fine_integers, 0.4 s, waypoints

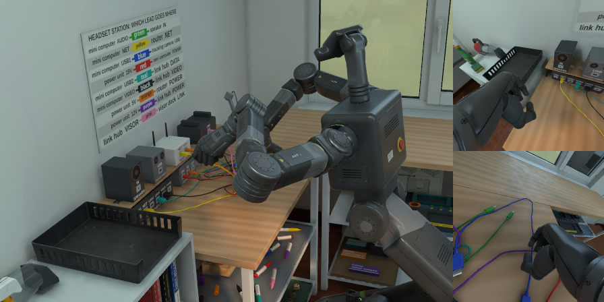R 486 -195 25, 23 -8 -97, -31 -95 0, 7, tips 17 31 106, 18 63 107, 6 44 74, -10 40 66, -22 39 59. L 400 336 267, 35 -22 -91, -53 -85 0, 7, tips 17 -31 107, 18 -62 108, 6 -43 74, -10 -40 66, -22 -39 60. Base. Camera -467 1540 907, 51 -77 -38, -84 -53 -6
48620,-19483,2534,30394,-4904,3755,670,1742,3136,10604,1781,6257,10743,607,4355,7415,-981,4043,6593,-2153,3931,5943,40045,33560,26749,28490,-8085,6107,652,1732,-3142,10665,1779,-6246,10764,596,-4343,7374,-984,-4019,6607,-2172,-3867,5961,0,0,0

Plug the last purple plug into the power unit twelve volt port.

51981,-19648,1430,31147,2798,5403,704,1771,3130,10647,1765,6208,10721,602,4371,7475,-983,4045,6534,-2108,3941,5860,40051,33552,26770,28491,-8085,6114,645,1707,-3149,10659,1738,-6275,10747,584,-4367,7411,-1003,-4025,6651,-2155,-3860,5959,3,1,-2
